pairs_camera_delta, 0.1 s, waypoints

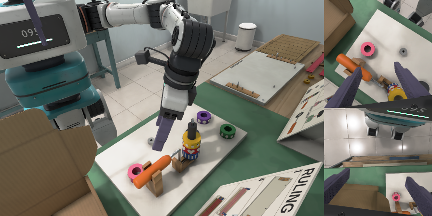R -358 -146 478, 5 78 63, 84 -38 39, 128. L -6 67 526, -24 74 63, 8 -63 77, 74. Base. Camera 549, -5 -78 -63

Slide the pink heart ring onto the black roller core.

R: position x=+0 y=+0 z=+0 rotation rx=+0.0 ry=+0.0 rz=-0.1 | L: position x=-18 y=+8 z=-2 rotation rx=+0.3 ry=+7.4 rz=+4.5 | base forward=+0 left=+0 turn_left=+0.0
